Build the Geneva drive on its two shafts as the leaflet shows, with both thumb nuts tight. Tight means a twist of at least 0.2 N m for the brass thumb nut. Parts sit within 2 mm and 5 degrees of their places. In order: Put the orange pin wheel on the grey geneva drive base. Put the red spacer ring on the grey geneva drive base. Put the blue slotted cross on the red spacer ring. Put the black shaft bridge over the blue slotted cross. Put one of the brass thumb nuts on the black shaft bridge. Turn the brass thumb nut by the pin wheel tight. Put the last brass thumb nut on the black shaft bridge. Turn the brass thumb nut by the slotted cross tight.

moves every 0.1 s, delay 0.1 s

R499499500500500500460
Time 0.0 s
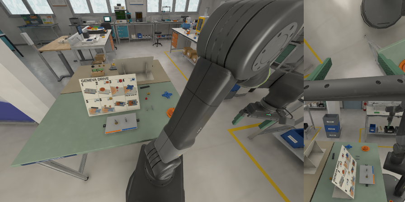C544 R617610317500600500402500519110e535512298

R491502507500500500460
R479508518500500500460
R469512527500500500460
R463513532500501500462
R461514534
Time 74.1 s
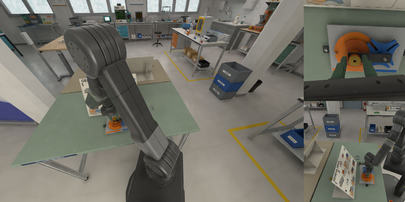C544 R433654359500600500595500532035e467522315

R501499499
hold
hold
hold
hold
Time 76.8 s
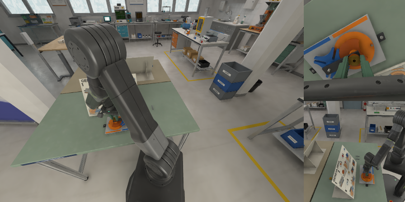C544 R433654359500600500405500531026e467522315

R500500498500555500500
R500500499500555500500
R500500499500555500500
R500500499500556501500
R500500499500556501500
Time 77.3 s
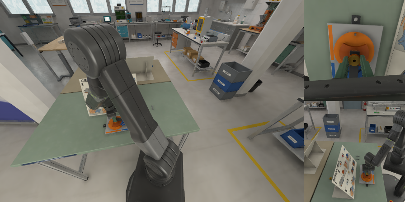C544 R433654359500600500478500598026e467522315

R500500499500552501500
R500500499500532500500
R500500499500511500500
hold
hold
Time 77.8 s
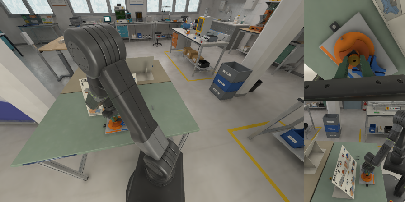C544 R433654359501600500538500593026e467522315

R500500499500500501510
R500500499500500501509
hold
R500500500500499500500
R501499500500487500500
R501499500500465500500
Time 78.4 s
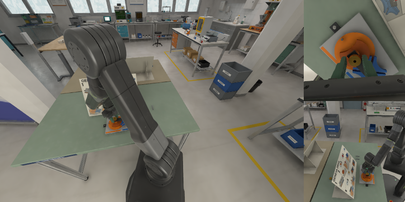C544 R433654359500600500538500593036e467522315

R501499499500450500500
R501499499500445500500
R501500500500445500500
R501500500500445500500
R501500500500445500500
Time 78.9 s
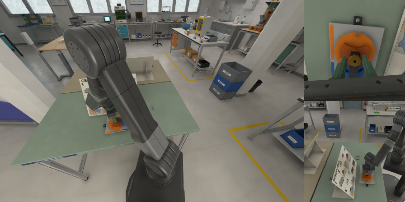C544 R433654359500600500454500589035e467522315

R501499499500444500500
R501499500500444500500
R500499500500445500500
R500500500499445500500
R501500499500445500500
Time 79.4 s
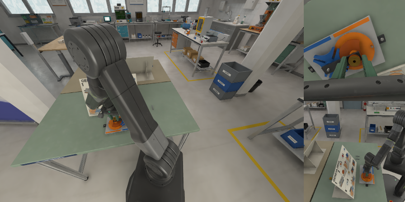C544 R433654359500600500400500506035e467522315

R501500500500445500500
R501499499500444500500
R501499500500444500500
R501499500500445500500
R501500500500445500500
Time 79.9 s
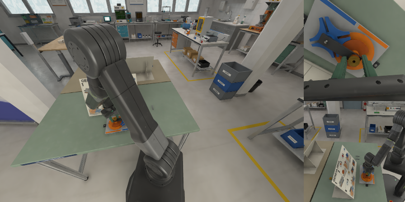C544 R433654359500600500445500416035e467522315

R501500499500445500500
R501499499500445500500
R501499500500445500500
R500500500500444500500
R500500500500444500500
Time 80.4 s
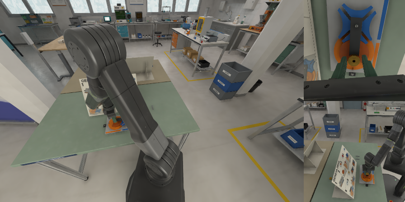C544 R433654359500600500544500410035e467522315

R501499499500445501500
R501499499500445501500
R501499500500457500500
R501500500500479500500
hold
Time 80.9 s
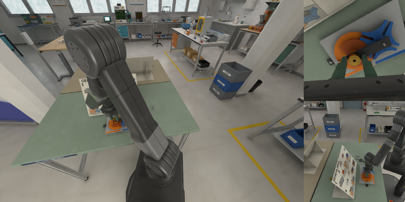C544 R432654359500600500599500486035e467522315

hold
R501499500500501500465
hold
hold
hold
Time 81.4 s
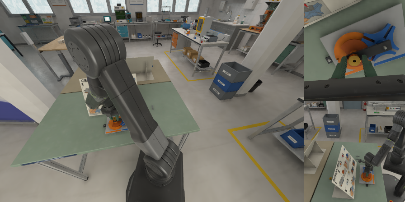C544 R433654359500600500599500490033e467522315

hold
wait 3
R500500499500523500500
R500500499500546500500
R500500500500554500500
R500500500500555500500
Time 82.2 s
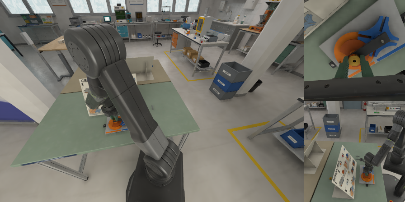C544 R432654359500600500591500458025e467522315

R501500500500556500500
R501500500500556500500
R501500500500555500500
R501500499500555500500
R501500499500555500500
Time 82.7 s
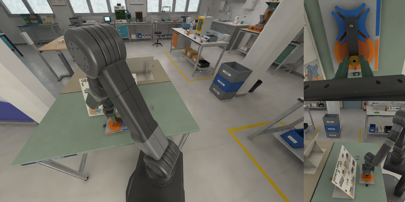C544 R432654359500600500509500400025e467522315

R501500499500555500500
R501500499500556500500
R501500499500556500500
R501500499500555500500
R501500499499555500500
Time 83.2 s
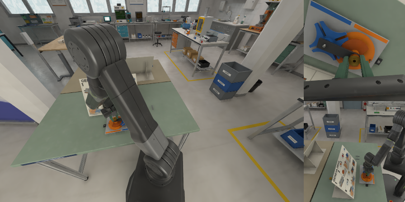C544 R433654359500600500419500442025e467522315

R501500499499556500500
R501500499500556500500
R501500499500555500500
R501500499500555500500
R500500499500555500500
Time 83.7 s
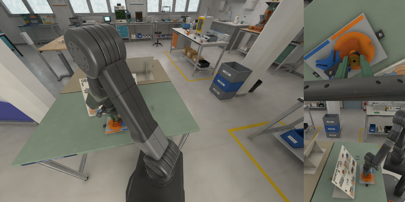C544 R433654359500600500408500540025e467522315

R500500499500556500500
R500500499500556500500
R500500499500555500500
R500500499500555500500
R500500499500552500500
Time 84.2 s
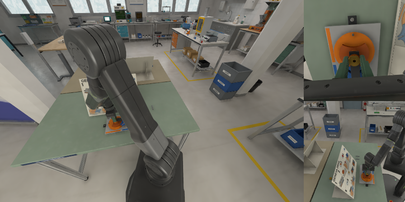C544 R433654359500600500488500599025e467522315

R500500499500532500500
R500500499500511500500
R500500499500502500500
hold
hold
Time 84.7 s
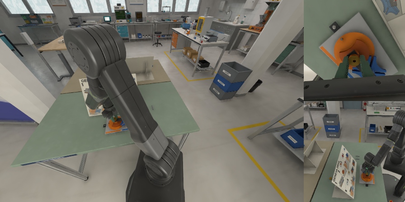C544 R433654359500600500538500593025e467522315

R500500499500499500510
hold
hold
hold
R501499500500496501500
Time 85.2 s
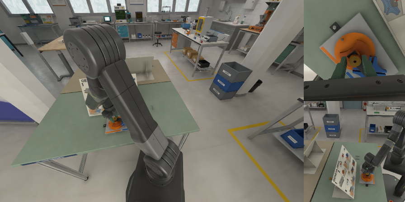C544 R433655359500600500537500593035e467522315

R502499500500477501500
R501499500500457500500
R501499500500448500500
R501500500500446500500
R501500500500446500500
